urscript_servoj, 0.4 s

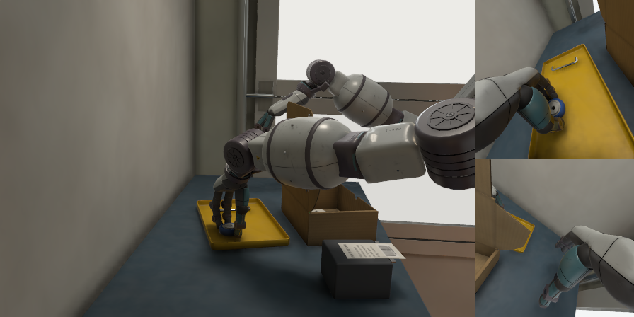R joints 22 35 11 107 37 -85 1, 639 -486 182, 0 0 -100, 100 0 0, 119, tips 21 -14 152, 30 130 154, 6 130 155. L joints 68 10 -71 57 72 -47 -24, 795 -135 26, -1 -2 -100, -48 88 -1, 52, tips 21 -21 153, 30 -93 155, 6 -93 155. Torso joints 554. Base. Camera 780 1004 455, 0 -98 -22, -100 0 2
servoj([0.3925, 0.6137, 0.1898, 1.8591, 0.6372, -1.4810, 0.0160]) # right
rq_move(0) # right
set_thumb([0.021, -0.014, 0.152]) # right
set_index([0.030, 0.130, 0.154]) # right
set_middle([0.006, 0.130, 0.155]) # right
servoj([1.1897, 0.1770, -1.2464, 1.0030, 1.2575, -0.8254, -0.4131]) # left
rq_move(144) # left
set_thumb([0.021, -0.021, 0.153]) # left
set_index([0.030, -0.093, 0.155]) # left
set_middle([0.006, -0.093, 0.155]) # left
set_torso([0.554])
set_base([0.000, 0.000, 0.0000])

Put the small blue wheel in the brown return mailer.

servoj([1.1945, 0.1828, -1.2442, 1.0145, 1.2565, -0.8328, -0.4059]) # left
rq_move(176) # left
set_thumb([0.022, -0.033, 0.152]) # left
set_index([0.030, -0.085, 0.154]) # left
set_middle([0.006, -0.088, 0.154]) # left
set_base([0.000, 0.000, 0.0001])
